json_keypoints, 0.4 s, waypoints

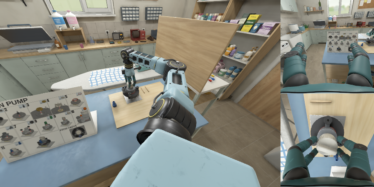R 402 -582 995, 0 0 -100, -75 66 0, 47, tips 19 -32 130, 19 31 131, -19 32 131, -19 -32 131. L 369 362 1201, 78 -63 -7, -63 -77 -6, 112, tips 19 66 131, 19 -66 131, -19 -66 131, -19 66 131. Base. Head -65 42. Camera 87 -77 1423, 31 -67 -67, -91 -42 0
{"right": {"points": [402.3, -582.3, 1115.1, 427.5, -603.8, 995.0, 377.1, -559.9, 995.1], "thumb": [18.6, -31.8, 130.3], "index": [18.6, 31.3, 130.5], "middle": [-18.6, 31.7, 130.7], "ring": [-18.6, -31.9, 130.7]}, "left": {"points": [276.1, 436.7, 1209.9, 327.7, 310.6, 1197.1, 410.8, 412.4, 1205.5], "thumb": [18.6, 66.1, 131.0], "index": [18.6, -66.1, 131.0], "middle": [-18.6, -66.1, 131.0], "ring": [-18.6, 66.2, 131.0]}, "base": [0.0, 0.0, 0.000], "head": [-1.141, 0.736]}

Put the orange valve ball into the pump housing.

{"right": {"points": [401.4, -580.8, 1143.2, 428.5, -603.2, 1023.3, 375.2, -559.3, 1023.0], "thumb": [18.6, -32.7, 131.3], "index": [18.6, 32.5, 130.5], "middle": [-18.6, 32.9, 130.7], "ring": [-18.6, -32.4, 130.7]}, "left": {"points": [276.1, 436.5, 1209.8, 327.7, 310.4, 1197.2, 410.8, 412.2, 1205.5]}}
